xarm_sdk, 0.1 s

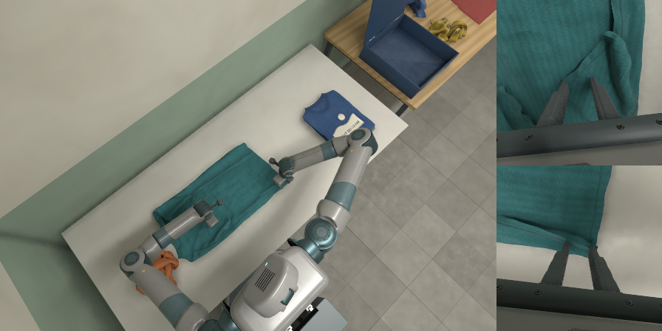R 375 -419 834, -1 0 -100, 1 -100 0, 37. L 483 -5 831, -1 0 -100, -100 -1 1, 41. Base. Camera 131 36 2425, 26 -23 -94, -67 -74 -1
right.set_servo_cartesian([374.8, -418.8, 834.1, -179.9, 0.6, 0.7])
right.set_gripper_position(243)
left.set_servo_cartesian([482.9, -5.3, 831.0, 179.6, 0.0, -89.3])
left.set_gripper_position(273)
base.move(0.0, 0.0, 0.0)

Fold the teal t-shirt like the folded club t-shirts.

right.set_servo_cartesian([374.4, -419.0, 830.0, -179.9, 0.6, 0.1])
left.set_servo_cartesian([482.5, -6.3, 825.3, 179.7, -0.1, -89.8])
base.move(0.0, 0.1, 0.0)
